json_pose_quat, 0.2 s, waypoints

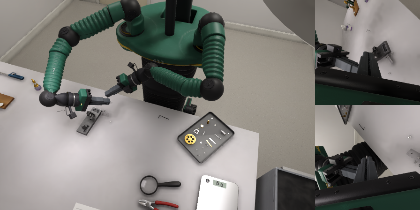R 424 -199 153, -55 65 -53, 33 -41 -85, 2. L 380 -216 155, 44 -76 -48, -32 37 -87, 2. Base. Camera 893 231 985, -53 -18 -83, -33 95 0
{"right": {"position": [0.424, -0.199, 0.153], "rotation": [0.457, -0.821, -0.297, 0.169], "gripper": 0.002}, "left": {"position": [0.380, -0.216, 0.155], "rotation": [0.110, -0.259, 0.821, -0.497], "gripper": 0.002}, "base": [0.000, 0.000, 0.000]}

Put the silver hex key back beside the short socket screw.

{"right": {"position": [0.424, -0.198, 0.153], "rotation": [0.454, -0.823, -0.300, 0.165], "gripper": 0.022}, "left": {"position": [0.379, -0.215, 0.155], "rotation": [0.110, -0.259, 0.819, -0.501], "gripper": 0.000}}
